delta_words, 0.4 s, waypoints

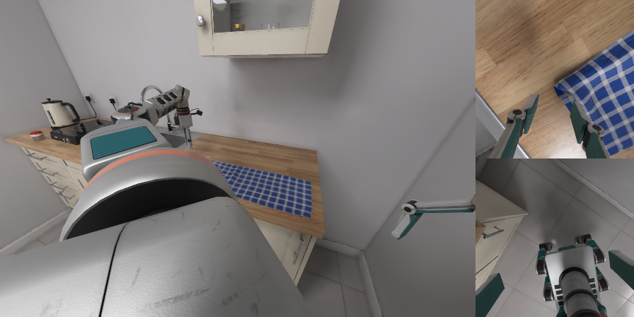R 316 260 100, 0 100 0, 41 0 -91, 144. L -274 393 809, 0 100 0, 42 0 -91, 50. Camera 1392, 0 51 86, 100 0 0

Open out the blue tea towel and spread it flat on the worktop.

R right 0 open 1 L right 92 up 27 near 107 tipaway 13 cw 15 tipleft 4
